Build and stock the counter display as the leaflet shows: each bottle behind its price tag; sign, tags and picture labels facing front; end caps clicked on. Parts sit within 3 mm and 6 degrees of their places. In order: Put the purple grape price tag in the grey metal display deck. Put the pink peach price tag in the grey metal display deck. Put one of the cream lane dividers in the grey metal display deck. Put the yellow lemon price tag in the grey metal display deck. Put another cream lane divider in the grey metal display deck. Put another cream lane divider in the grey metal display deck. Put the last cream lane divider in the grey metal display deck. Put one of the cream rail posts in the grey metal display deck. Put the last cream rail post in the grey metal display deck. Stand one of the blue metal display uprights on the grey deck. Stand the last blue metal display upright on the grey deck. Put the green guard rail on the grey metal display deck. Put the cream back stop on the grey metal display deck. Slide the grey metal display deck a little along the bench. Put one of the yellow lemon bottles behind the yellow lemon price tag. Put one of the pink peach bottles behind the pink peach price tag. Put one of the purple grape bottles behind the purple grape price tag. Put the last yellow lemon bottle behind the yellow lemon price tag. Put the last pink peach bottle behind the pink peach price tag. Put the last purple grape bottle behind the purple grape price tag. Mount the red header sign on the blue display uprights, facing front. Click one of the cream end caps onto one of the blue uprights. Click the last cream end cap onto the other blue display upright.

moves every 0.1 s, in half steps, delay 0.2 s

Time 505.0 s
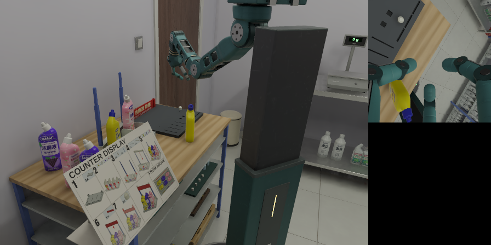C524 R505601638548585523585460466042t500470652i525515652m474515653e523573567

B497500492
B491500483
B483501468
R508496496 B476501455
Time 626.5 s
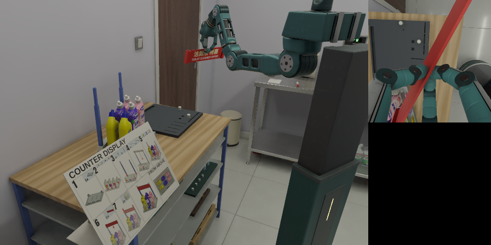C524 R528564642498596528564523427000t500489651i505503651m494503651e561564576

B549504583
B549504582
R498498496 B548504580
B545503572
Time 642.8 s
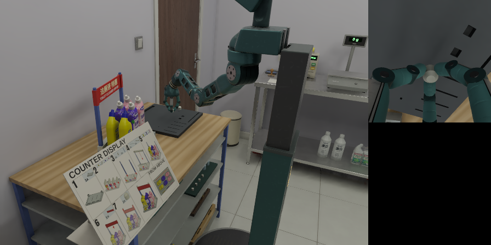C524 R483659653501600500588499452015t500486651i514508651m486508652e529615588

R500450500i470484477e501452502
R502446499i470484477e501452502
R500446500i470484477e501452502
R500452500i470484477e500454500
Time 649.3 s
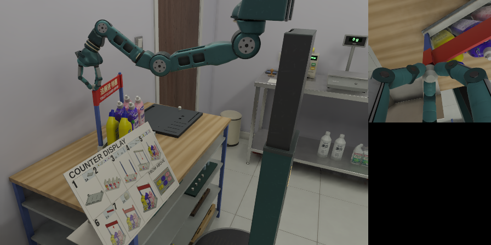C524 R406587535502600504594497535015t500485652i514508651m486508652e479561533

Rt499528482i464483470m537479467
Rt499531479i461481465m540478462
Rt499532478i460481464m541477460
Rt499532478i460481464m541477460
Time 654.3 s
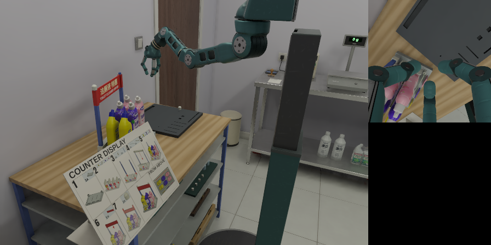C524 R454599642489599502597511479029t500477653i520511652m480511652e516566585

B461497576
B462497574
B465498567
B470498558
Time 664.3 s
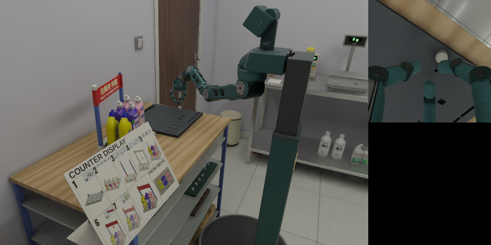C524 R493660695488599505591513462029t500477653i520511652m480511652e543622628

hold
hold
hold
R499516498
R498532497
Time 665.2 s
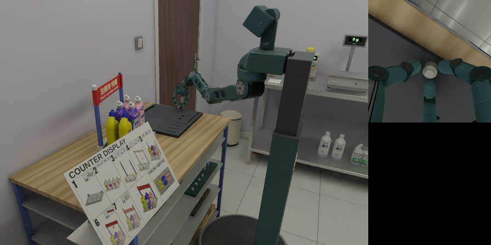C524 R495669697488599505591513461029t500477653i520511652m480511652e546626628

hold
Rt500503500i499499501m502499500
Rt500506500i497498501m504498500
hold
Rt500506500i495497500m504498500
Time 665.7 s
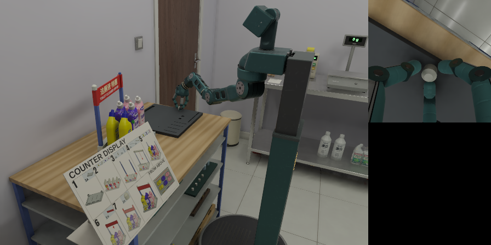C524 R495671697488599506591513460028t500478653i520511652m481511652e546627627

Rt500506500i495497500m504497500
Rt500501500i495497500m501500500
Rt500508496i491495495m509495495
Rt500521487i474485481m526485482
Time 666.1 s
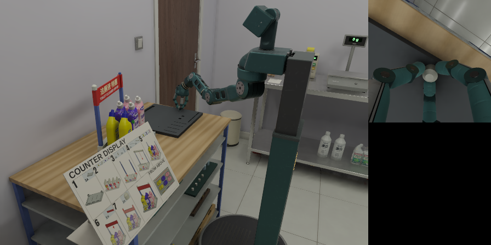C524 R495671697488599506591513460019t500483653i516509653m484509653e546627627

Rt500533477i462478465m539478466
Rt500535475i460477461m541476461
Rt500533476
hold
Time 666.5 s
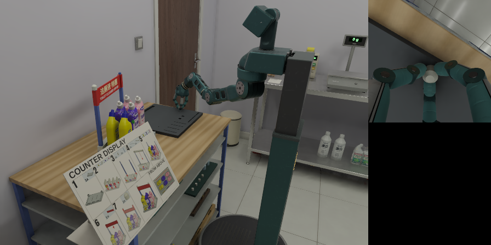C524 R495671697488599506591513460015t500486652i514508652m485509652e546627627

Rt500532477
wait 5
R499496498
R496486498
R488476495500498500500
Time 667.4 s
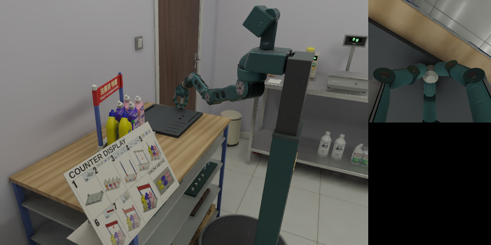C524 R495671697488599506591513460014t500487651i514508652m485509652e546627627

R470474488500496500500
R454482476500492500500
R440490465499492498500
R439492459499492498500
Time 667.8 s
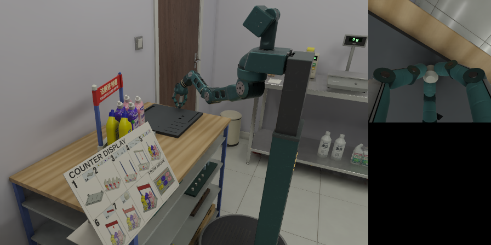C524 R493667696488599506591513461014t500487651i514508652m485509652e544625627

R446494462499492498500
R460496470499492498500
R478496483i460478462
Ri460478462
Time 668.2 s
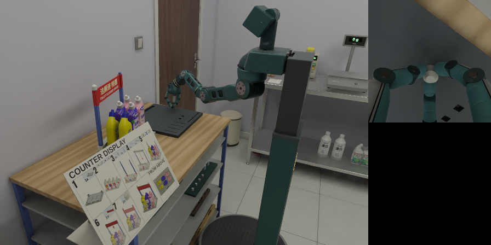C524 R481665688489599504593512466014t500487651i514508652m485509652e537623624

R500500500i460478462
Rt500531478i460478461m541477461
Ri459478461m541477461
R500498500i459478461m541477461
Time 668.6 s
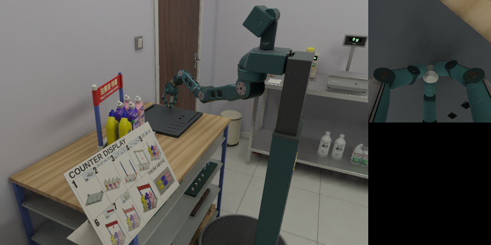C524 R478665686489599504594511468014t500487651i514508652m485509652e536623623

R500494500i460479462m541477461
R500486500i459479461m541477461e500488500
R500476500i459479461m541477461e502476499
R500468500i459479461m541477461e502466499
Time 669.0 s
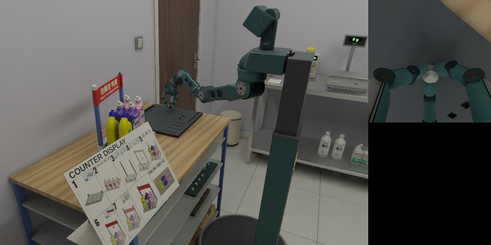C524 R478664686489599504594512468014t500487651i514508652m485509652e536623624

R502462499i459479461m541477461e502462499
R500452500i459479461m541477461e501456502
R500446500i459479461m541477461e499454503
R500452500i459479461m541477461e500456500
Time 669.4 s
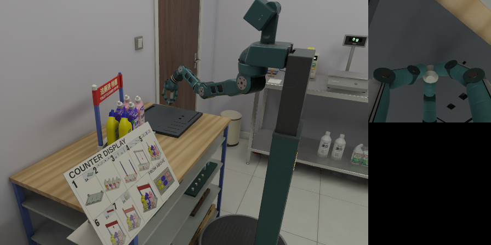C524 R478658686489599504594512468014t500487651i514508652m485509652e536616624

R500454500i459479461m541477461e500456500
R500460500i459479461m541477461e500458500
R500458500i459479461m541477461e500460500
R500464500i459479461m541477461e502462499
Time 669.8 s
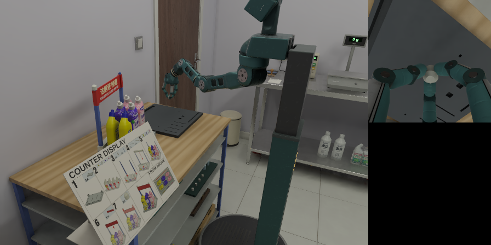C524 R478647686489599504594512468014t500487651i514508652m485509652e536607624

R500460500i459479461m541477461e502460499
R500460500i459479461e502460499
R500458500i459479461e500460500
R500460500i459479461e500462500
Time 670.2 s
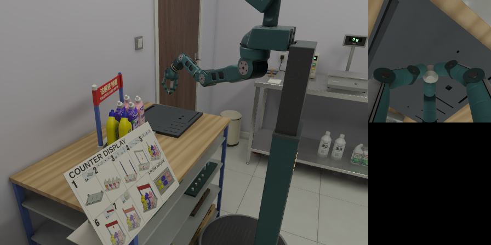C524 R478639686489599504594512468014t500487651i514508652m485509652e536599624

R500464500i459479461e502464499
R500464500i459479461m541477460e502464499
R499462498t499531479i459480461m541477461e502462499
R499460498i459480461m541477461e502460499
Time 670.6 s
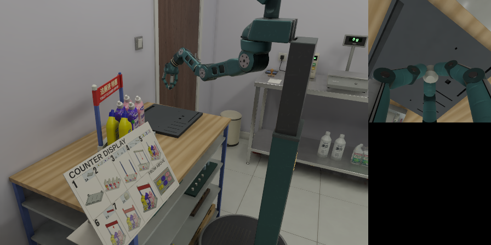C524 R478631686489599504594512468014t500487651i514508652m485509652e536591624

R500458500t499531479i459480461m541477461e500458500
R500462500i459480461m541477460e502460499
R500462500i459480461m541477460e502460499
R500460500i459480461m541477460e502460499
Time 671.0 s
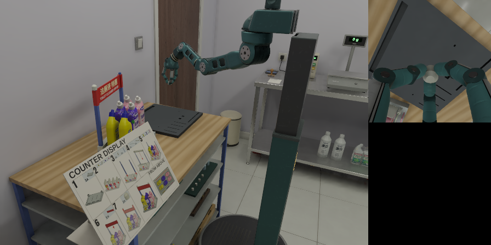C524 R478622686489599504594512468014t500487651i514508652m485509652e536583624

R500458500t499531479i459480461m541477461e500460500
R500458500t499531479i459480461m541477461e500460500
R500460500t499531479i459480461m541477460e502462499
R500462500t499531479i459480461m541477460e500462500
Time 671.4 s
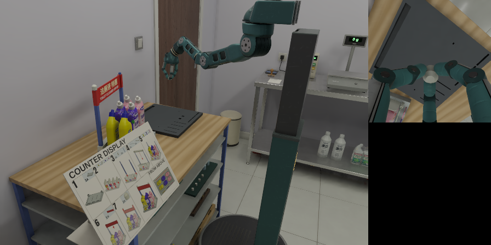C524 R478615686489599504594512468014t500487651i514508652m485509651e536574624

R500462500t499531479i459480461m541477460e502462499
R500462500t499531479i459480461m541477460e502462499
R500462500t499531479i459480461m542477460e502462499
R502468499t499531479i459480461m542477460e502464499
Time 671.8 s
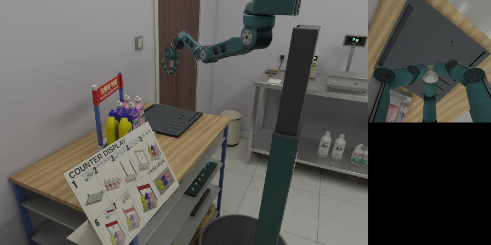C524 R478606686489599504594512468014t500487651i514508652m485509651e536566624

R500474500t499531479i458480461m542477460e502466499
R500484500t499531479i458480461m542477460e502478499
Rt499531479i458480461m542477460e503490501
Rt499531479i458480461m542477460
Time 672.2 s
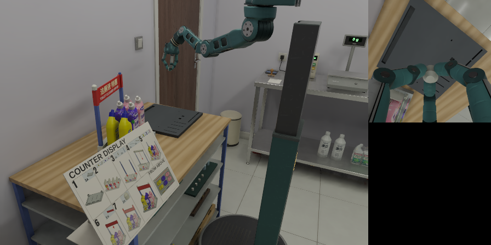C524 R478600686489599504594512468014t500487651i514508652m485509651e536559624

Ri458480461m542477460
Ri458480461m542477460
Ri458480461m542477460
R497496495t499530480i458480461m542477460
R485492483499496498500t499530480i458480461m542477460
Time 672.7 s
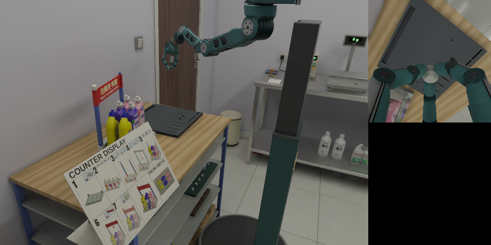C524 R478600686489599504594512468014t500487651i514508652m485509651e536557624

R471488466496494498500t499530480i458480461m542477459
R453484447496490498500t499530480i458480461m542477459
R441480430495488496500t499530480i458480461m542477459
R435476420496486493500t499530480i458480461m542477459
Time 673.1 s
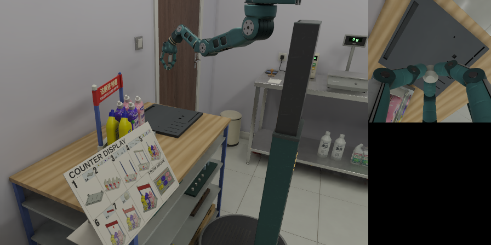C524 R475599683490599502595511470014t500486651i514508652m485508651e534557623

R433474417496486493500t499530480i458480461m542477459
R432474415495486496500t499530480i458480461m542477459
R432474415495486496500t499530480i458480461m542477459
R433474414498484497500t499530480i458480461m542477459
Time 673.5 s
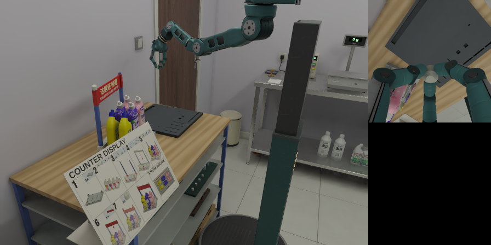C524 R461594665494600498598506480014t500486651i514508652m485509651e525556617

R434474411498486497500t499530480i458480461m542477459
R434474411499486498500t499530480i458480461m542477459
R436474410500488500500t499530480i458480461m542477459
R438474409500488500500t499530480i458481461m542477459
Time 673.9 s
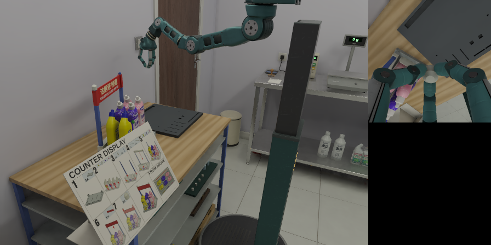C524 R449589650496600496599503489014t500486651i514508652m485508651e516552609

R439474411500488500500t499530480i458481461m542477459
R439474411501488502500t499530480i458481461m542477459
R440478410502488503500t499530480i458481461m542477459
R442478409502488503500t499530481i458481461m542477459
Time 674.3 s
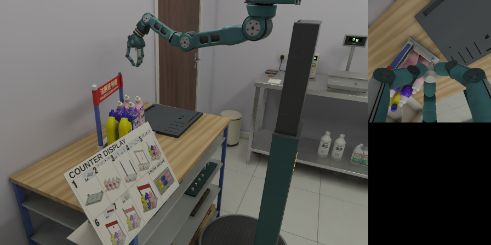C524 R434583629497600496600503499014t500486651i514508652m485508651e508547600

R446480411505490504500t499530481i458481461m542477459
R452488422505492504500t499530480i458481460m542477458
R464500438502492503500t499530480i458481461m541478460
R477516465t499530480i458481460m541478461
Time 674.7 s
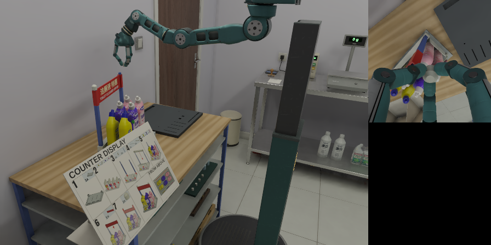C524 R422579611495600499600505507014t500486651i514508652m486508651e501542590

R490528487t499530480i458481460m541478461
R499524498t499530480i458481460m541478461
R501508502501500502500t499530480i458481460m541478461
Rt499530480i458481460m541478461
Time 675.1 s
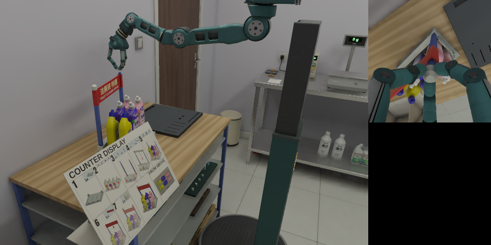C524 R418582604494600499599506510014t500486651i514508652m486508651e499541585

Rt499530480i458481460m541478461
R500500500499500498500t499530480i458481460m541478461
R498506501496500498500t499530480i458481460m541478461
R498510504496500498500t499530480i458481460m541478461
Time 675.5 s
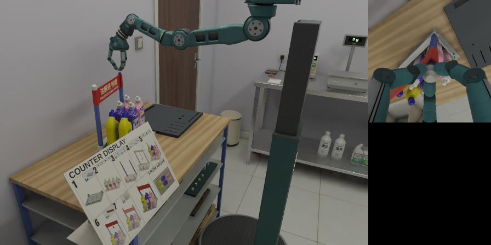C524 R418583604494600500599506510014t500486651i514508652m486508651e499543585

R499510505496500498500t499530480i458481460m541478461
R499508503t499530480i458481460m541478461
R500506500t499530480i458481460m541478461
R501508497t499530480i458481460m541478461
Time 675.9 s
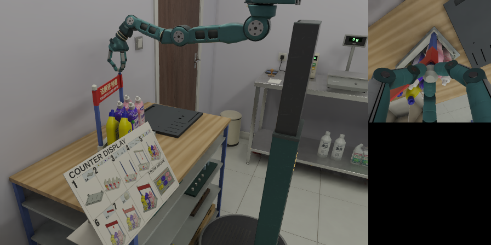C524 R417585605496600497599505510014t500486651i514508652m486508651e499539586

R501510497t499530480i458481460m541478461
R500510500t499530480i458481460m541478461
R500510500t499530480i458481460m541478461
R500508500t499530480i458481460m541478461
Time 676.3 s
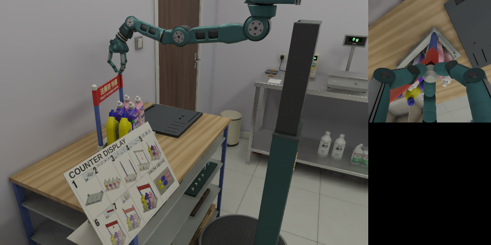C524 R417587604496600497599505510014t500486651i514508652m486508651e499539586

R500510500t499530480i458481460m541478461
R500512500t499530480i458481460m541478461
Rt499529480i458481460m541478461
Rt499529481i458481461m541478462
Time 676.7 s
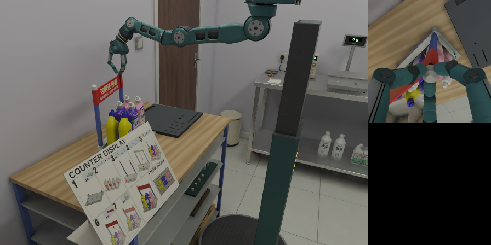C524 R417588605495600497599505510014t500486651i514508652m486508651e499540586

Rt499529481i458481461m541478462
Rt499529481i458481461m541478462
Rt499522488i468484475m532483476
R500504500t500507497i489495495m511494495
R500498500t500499500i500500501m500500501
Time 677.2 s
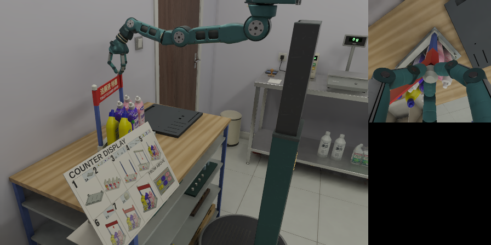C524 R417588605495600497599505510014t500486651i514508651m486508651e499540586

Rt500499500i501500500m499500500
Rt500498499i501500499m499500499
Rt500498499i501501499m499500499
R501494502
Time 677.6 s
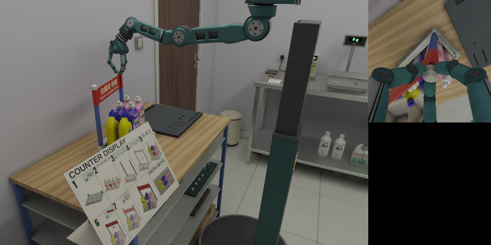C524 R417587605496600497599505510019t500484652i516509653m483510652e499540586

R501476502m500500499
R500458500501498502500
R494460494505492501500t500499500
R491474489510484501500t500498501i501500500m500500501
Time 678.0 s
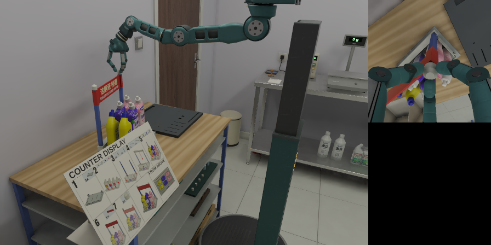C524 R417584605495600497599505510021t500482651i517510652m483510651e499539586

R485486483515474503500t500497501m499500501
R483494480520468502500i501501500
R483496475521466504500
R483496475521466504500m499501501
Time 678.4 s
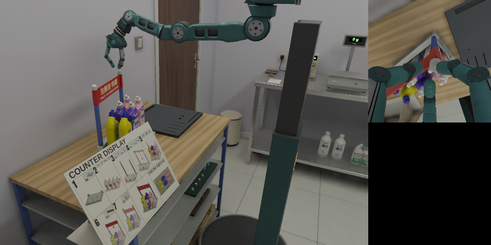C524 R415579603494600504597505524023t500480652i517510652m483510652e498535584

R485498474521466504500
R484498472521466504500
R486498471521466504500
R485496470523466503500
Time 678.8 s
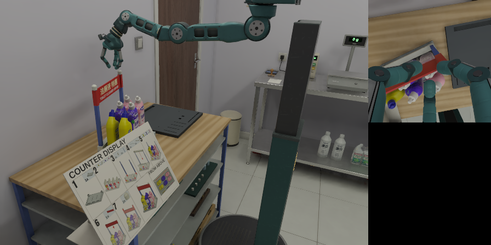C524 R411579598489598517588502547025t500479652i518510652m482511653e496535580

R486496469524468505500
R486498469523468503500
R488498468521466504500
R487494466521466504500
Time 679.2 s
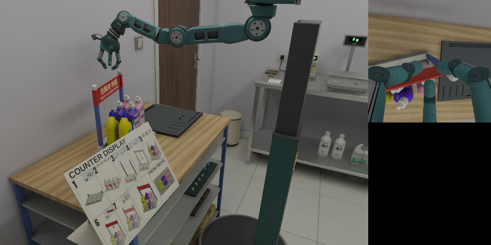C524 R408578592480594529575495566025t500479652i518510652m481511653e495538574

R487498466521466504500
R486496464523466503500
R488496463523466503500
R488496463523468503500
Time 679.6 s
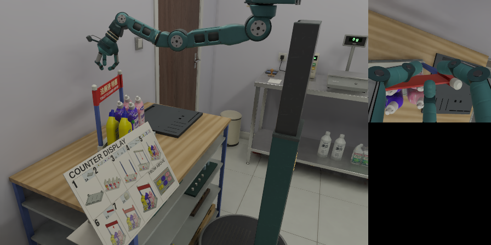C524 R405577585470588537557485581025t500479652i518510652m481511653e495542570

R488496463521468504500
R489496462521466504500
R488496460521466504500
R488496460523466503500
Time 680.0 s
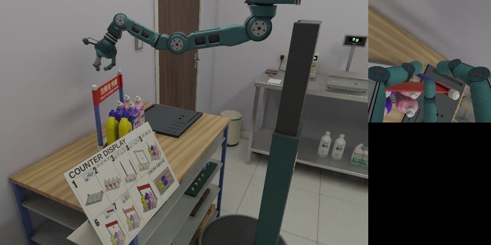C524 R402576579460581542539474588025t500479652i518510652m481511653e495544564

R490496459523466503500
R491496461521466504500
R492496458521466504500
R493496460521466504500
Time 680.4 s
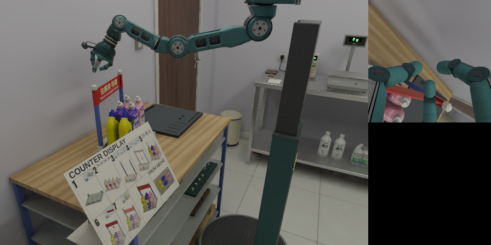C524 R399575569446573542515459590025t500479652i518510652m481511653e495547560

R493496460521466504500
R493496460521466504500
R495496459521466504500
R496498458521466504500
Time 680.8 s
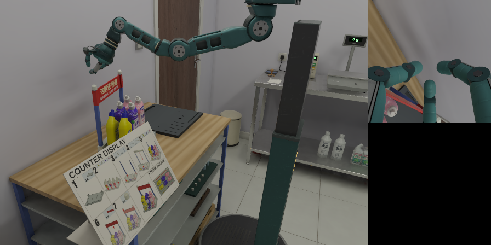C524 R397574561434565538495446584025t500479652i518510652m481511653e496550556

R497498460518466503500
R497498460518466503500
R499498459519464505500
R501500458519464505500
